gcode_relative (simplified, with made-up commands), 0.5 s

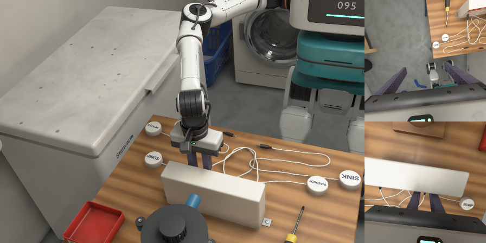R 610 -277 69, 2 0 -100, 1 -100 0, 27. L 395 196 355, 0 0 -100, 0 -100 0, 128. Base. Camera 1218 66 894, -64 -39 -66, -41 90 -14

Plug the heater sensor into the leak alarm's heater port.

T1 G91 G1 X-14.4 Y-0.1 Z12.7 A0.0 B0.0 C-2.5 S26.6
